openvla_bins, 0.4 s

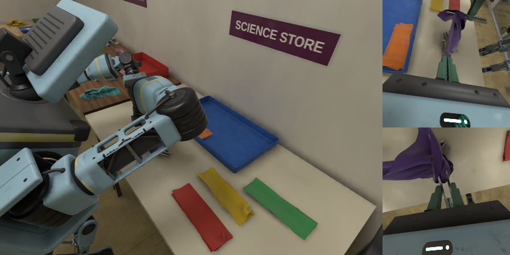R -181 36 873, -3 77 64, 55 55 -63, 22. L -240 -148 1049, 39 91 -16, -86 29 -41, 2. Base. Camera 714, 2 -79 -62

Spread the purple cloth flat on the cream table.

127 126 129 131 125 126 30 130 130 125 127 129 128 0 128 128 128
